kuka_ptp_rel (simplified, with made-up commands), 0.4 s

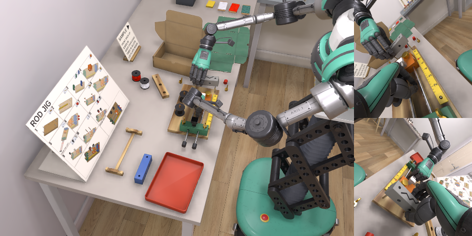R joints 48 34 -57 67 97 -63 -83, 515 -121 89, 12 11 -99, -5 99 11, 45, tips 15 16 124, 20 77 126, 4 76 126, -13 77 122, -28 79 109. L joints 50 23 -68 62 90 -56 -66, 488 38 34, 0 0 -100, -4 100 0, 0, tips 15 -40 124, 17 -51 125, 7 -44 68, -10 -42 61, -21 -40 55. Torso joints 378. Base. Camera 315 1056 1157, 17 -64 -75, -96 -27 1

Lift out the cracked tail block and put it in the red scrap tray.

R: PTP_REL {A1 2.02, A2 -3.06, A3 0.00, A4 -5.69, A5 0.26, A6 -1.96, A7 -1.51}
L: PTP_REL {A1 0.01, A2 -0.05, A3 0.03, A4 -0.14, A5 0.06, A6 -0.03, A7 -0.11}
